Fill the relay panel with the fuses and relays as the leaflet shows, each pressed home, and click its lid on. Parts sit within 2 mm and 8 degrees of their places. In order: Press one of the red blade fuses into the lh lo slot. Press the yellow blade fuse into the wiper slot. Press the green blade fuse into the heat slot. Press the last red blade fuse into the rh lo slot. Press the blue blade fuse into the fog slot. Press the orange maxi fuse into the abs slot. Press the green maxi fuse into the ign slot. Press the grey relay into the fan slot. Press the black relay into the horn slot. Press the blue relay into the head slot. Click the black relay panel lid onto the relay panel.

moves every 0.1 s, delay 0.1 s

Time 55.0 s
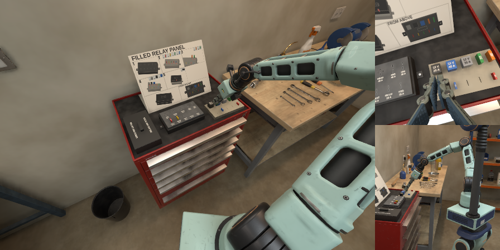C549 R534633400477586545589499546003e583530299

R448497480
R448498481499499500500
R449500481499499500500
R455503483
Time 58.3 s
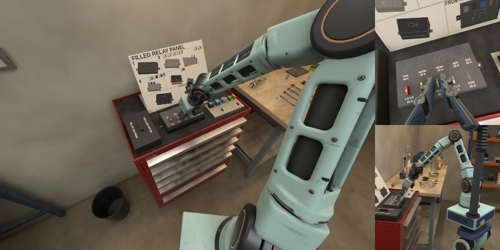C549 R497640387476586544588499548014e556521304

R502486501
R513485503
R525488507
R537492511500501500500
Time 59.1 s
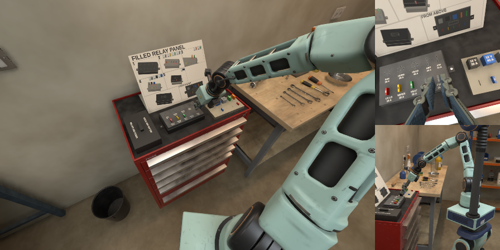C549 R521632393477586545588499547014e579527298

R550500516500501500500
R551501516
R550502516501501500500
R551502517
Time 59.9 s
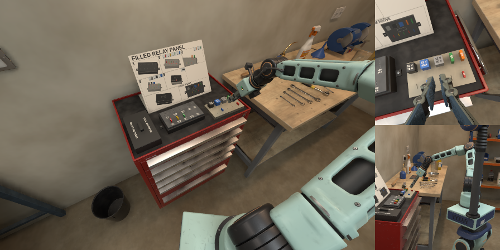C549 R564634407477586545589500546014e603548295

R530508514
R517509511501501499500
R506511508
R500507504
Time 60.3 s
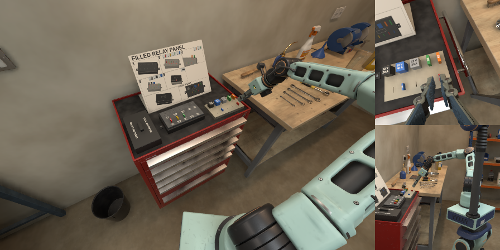C549 R575638413477586546589499546014e606554297

hold
hold
hold
R499504502
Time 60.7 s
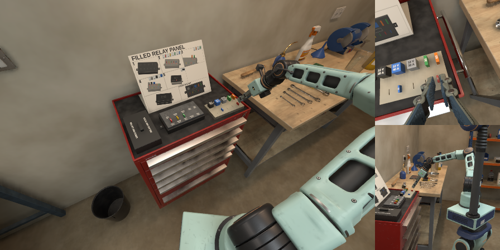C549 R575639413478586546589499545014e606554298

R498509504
R497512505
R497513505
R497512505
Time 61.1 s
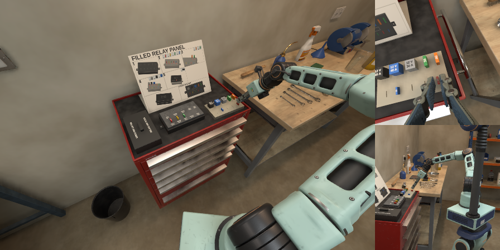C549 R574643415478586546589499545014e605557300

R498511504
hold
R499502501
hold
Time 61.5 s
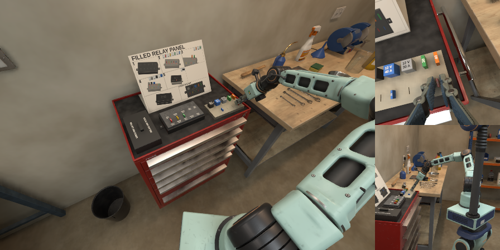C549 R574646416478586546589499545014e605558302

R500500500500500500486
hold
hold
hold
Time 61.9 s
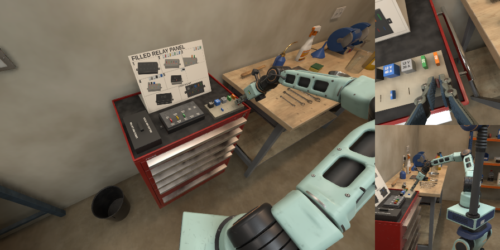C549 R574646416478586546589499545005e605558302

hold
hold
hold
hold
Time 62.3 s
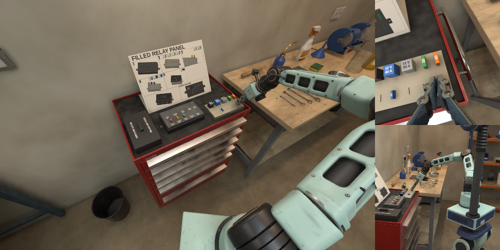C549 R574646416478586546589499545004e605558302

hold
hold
R500491500
R499483499
R492480496
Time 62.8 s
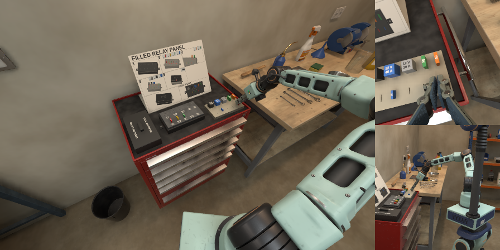C549 R574644416478586546589499545003e605557301

R482483494e492482497
R469484489e487476497
R457486484499499500500e484473497
R450489481e481472498
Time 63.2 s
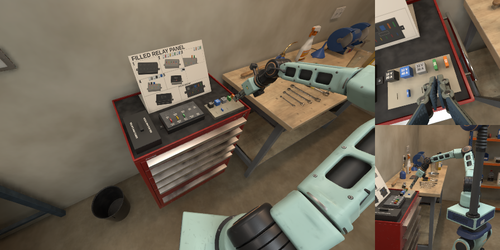C549 R564637413478586546589499545003e600547299

R448491481e478473499
R449493481500499501500e476475500
R448494481
R449495481
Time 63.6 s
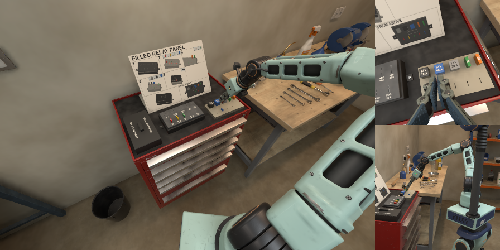C549 R542633405477586546589499546003e589535299

R448497481499499500500
R449499481
R450500481499499500500
R455502483
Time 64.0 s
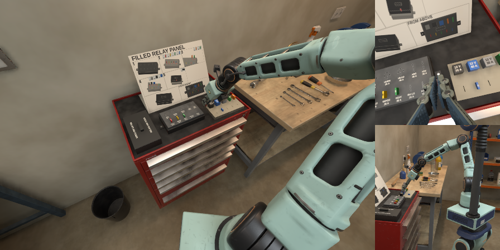C549 R519631396477586545588499547003e574526301

R463506486500499500500
R477509492
R489511496
hold
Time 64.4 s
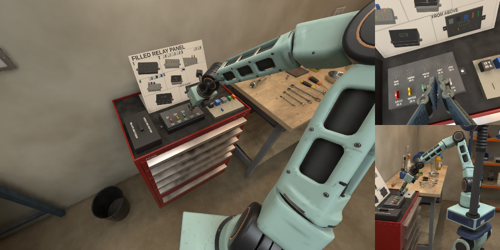C549 R505635391477586545588499548003e565523303

R500503500
hold
R500500500
hold
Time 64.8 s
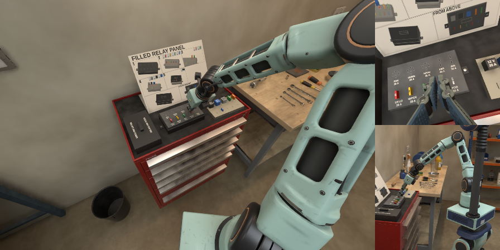C549 R505635391476586545588499548003e565523303

R500503499
R500506499
R500507499500500501500
R500506500
R500507500
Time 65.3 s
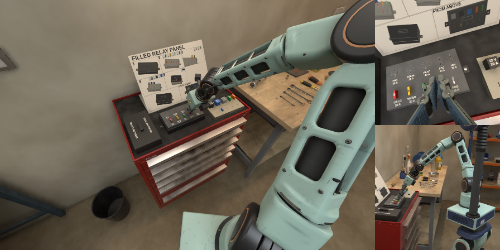C549 R505638391476586545588500548003e564523304

R500509500
R500512500
R501515499
R501518500
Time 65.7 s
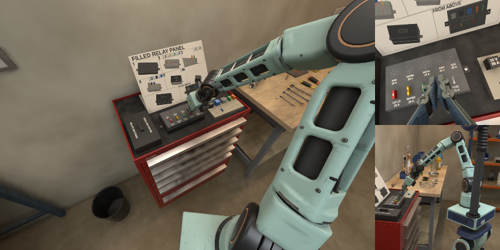C549 R505639392475585546588500548003e562523306

R501518500
R501518500
hold
hold
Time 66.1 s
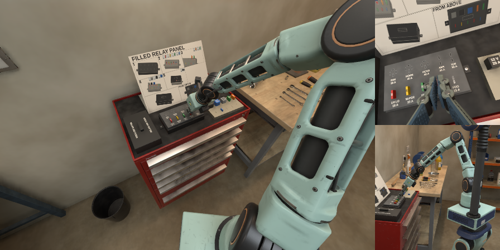C549 R505640392475585547588499548003e561523306

R501509500
R501502500497500499510
R500500499498500499508
hold
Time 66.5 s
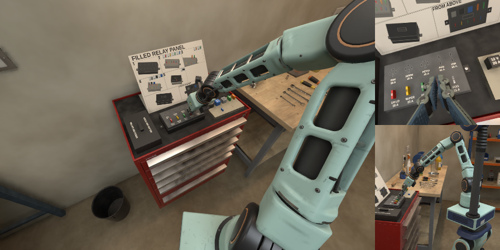C549 R506640391476586545588500548012e564523305

hold
hold
R501500501
hold
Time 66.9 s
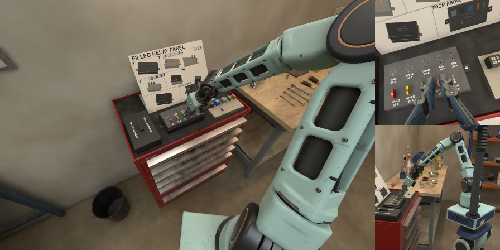C549 R505639391476586545588500548014e563523305

hold
hold
R500492500
R503485500
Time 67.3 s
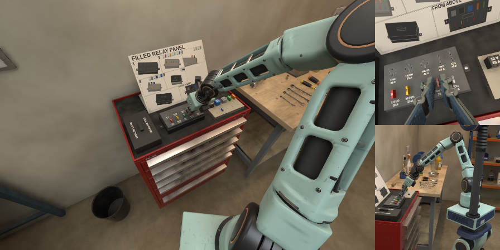C549 R505638391476586545588500548014e564523304

R513484501
R524487503
R538491506500501500500
R547495508
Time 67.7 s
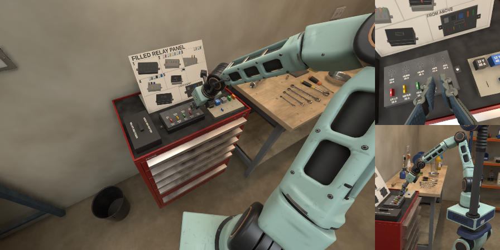C549 R515632392476586545588499548014e573524299

R551498509500501500500
R552501509499501500500
R550504509
R548507510500501500500
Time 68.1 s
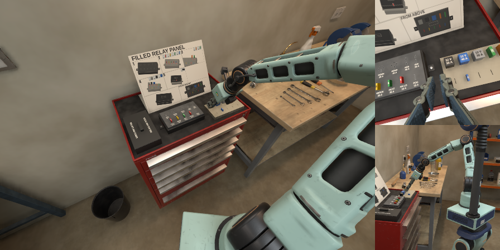C549 R537632396477587544589500546014e589532294

R540510511
R531512510500501499500
R517512509
R506511507
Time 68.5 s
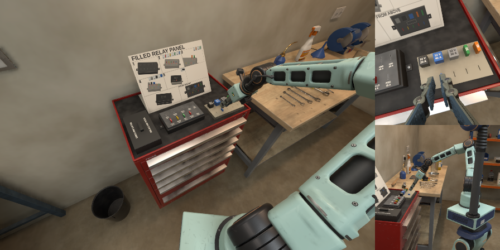C549 R551637400477587544589500546014e596539295

R500508504
hold
hold
hold
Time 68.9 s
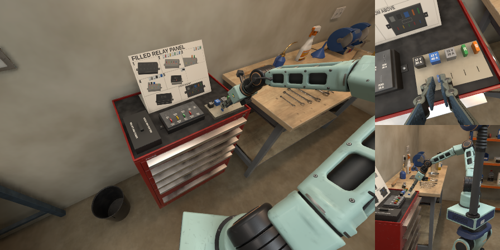C549 R551639401478587545589499546014e596540296

R499504502
R499508504
R498511506
R497513506
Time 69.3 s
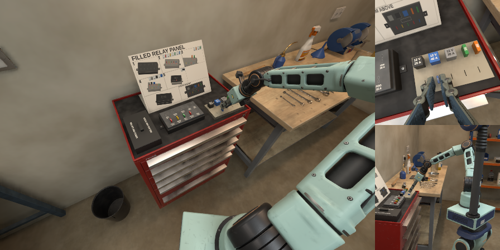C549 R550642402478587545589499546014e596541298

R497513505
R498510504
R499506502
hold
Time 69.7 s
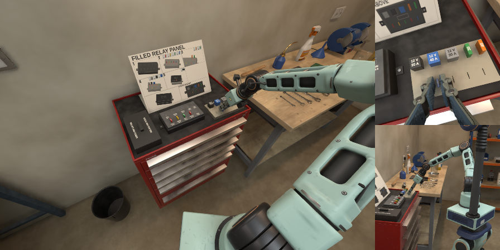C549 R550647404478587545589499546014e595543301

hold
R500499500500500500486
hold
hold
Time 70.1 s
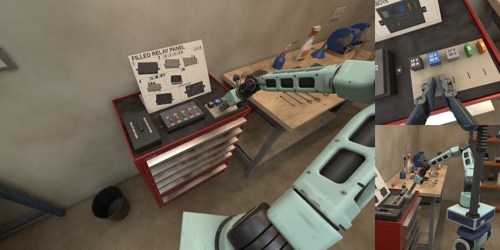C549 R549646404478587545589499546005e595543301

hold
hold
hold
hold
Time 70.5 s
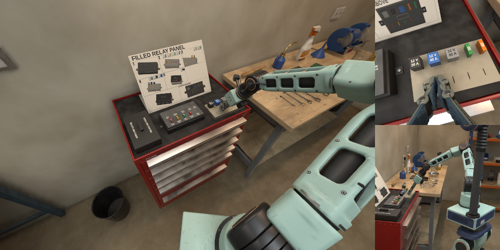C549 R549646404478587545589499546003e595543301

hold
R500491500
R499482500
R492478497
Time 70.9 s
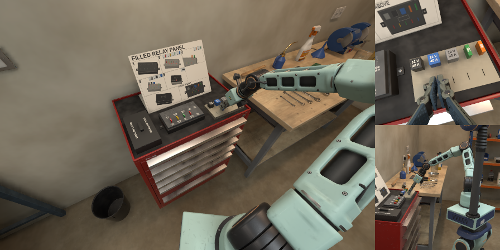C549 R549643404478587545589499545003e595542300

R482478495
R467479492500499500500
R454482489e473476502
R448487488500499500500e468476504
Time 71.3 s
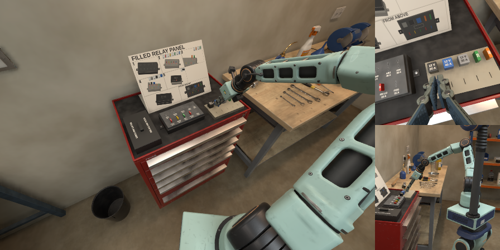C549 R533633400477587545589499546003e587534299

R447491487499498500500e468480506
R454498488e472487507
R462504491
R475510494
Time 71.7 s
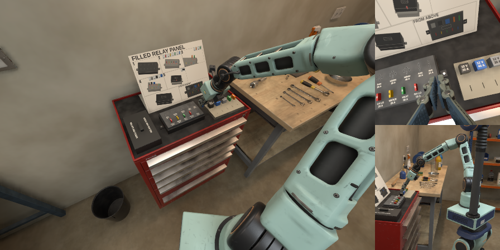C549 R516632396477587544588499548003e574527302

R488512497
R497509499
hold
hold
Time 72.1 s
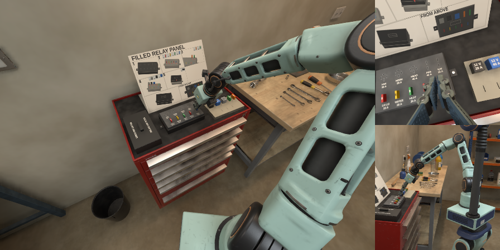C549 R513636396477587544588500548003e572527304

hold
R500502500
R500505499
R500507499
R500506500
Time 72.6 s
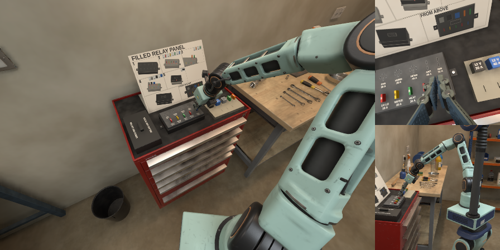C549 R513637395477587544588500548003e571527305

R500507500
R500509500
R500512500
R501515500
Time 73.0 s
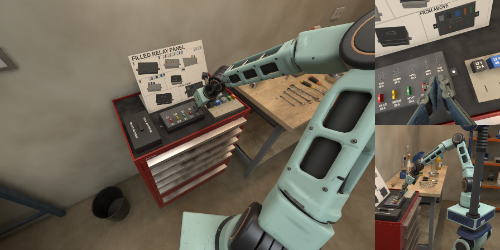C549 R513638396476586545588499548003e570527306

R501517500
R501520499
hold
R501517499
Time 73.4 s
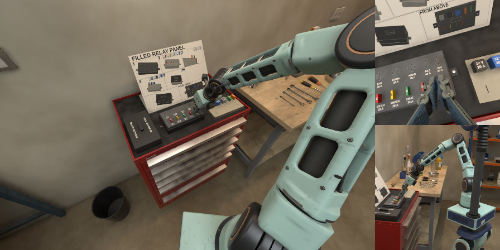C549 R513640396476586546588499548003e569527307

hold
hold
R501509500
R501502500497500500510
R501500499498500500508
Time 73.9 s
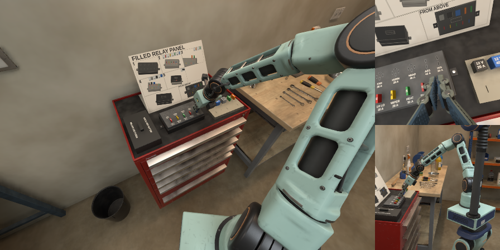C549 R513639396476586544588499548003e571527306

hold
hold
hold
hold
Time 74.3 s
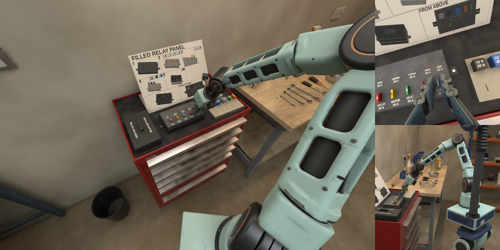C549 R513639395476587543588500548014e571528306

hold
hold
R500493501
R502486501
R510484504
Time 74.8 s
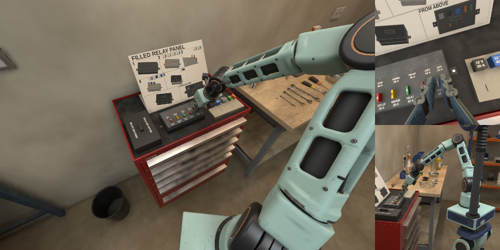C549 R513637395476587544588500548014e572527304

R520487509500500500503
R531492515
R540494519501500500500
R545496520501501501500
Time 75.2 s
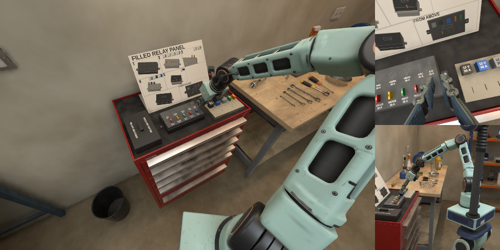C549 R523632400477587544588500548017e582531302

R546498521501501501500
R545500522502501500500
R545501523502501500500
R545502522
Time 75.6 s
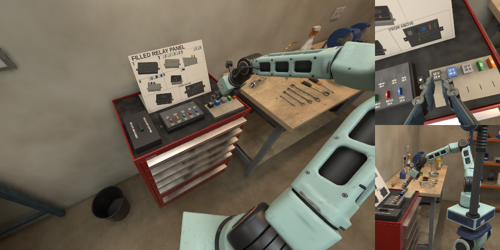C549 R543632409476586545588499547017e593541301

R546503522501501501500
R544505523
R541506523501501500500
R534508521
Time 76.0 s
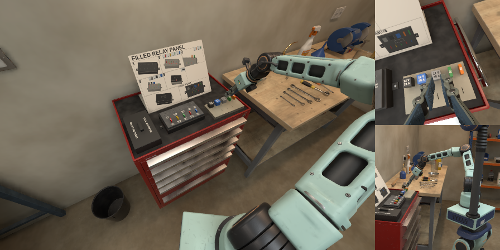C549 R562633419476585546589500546017e600553304

R526510517501501500500
R514511513
R504510509
R499506505
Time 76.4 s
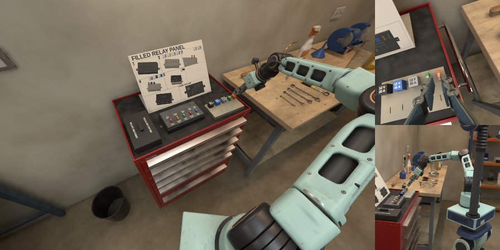C549 R572638425476585547589500546017e602560307

hold
hold
hold
R500503501
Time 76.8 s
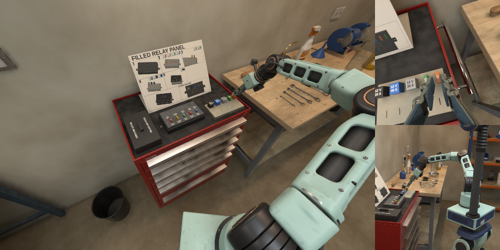C549 R572639426476585547589500545017e602560308

R500506502
R499510504
R497512506
R497512506
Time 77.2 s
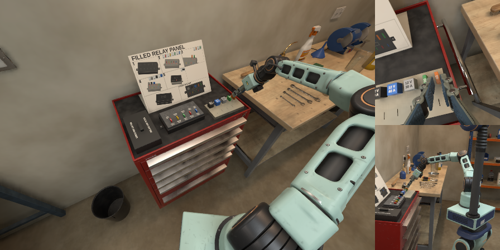C549 R571642427476585547589500546017e601562310

R498511505
R499507502
R499502501
hold
